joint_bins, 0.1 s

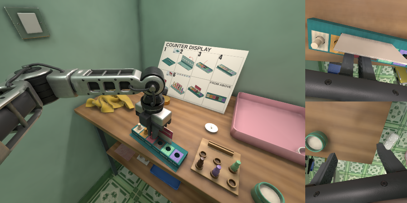R joints 99 87 -84 127 -80 102 -144, 309 -345 125, 0 1 -100, 10 -100 -1, 76. L joints 87 35 -88 110 -92 91 -130, 400 102 49, 0 0 -100, -42 -91 0, 10. Torso joints 330. Base. Camera 124 24 399, 78 22 -59, 27 -96 0

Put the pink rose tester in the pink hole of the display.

128 128 128 128 128 128 128 175 128 128 128 128 128 128 128 0 128 128 128 128
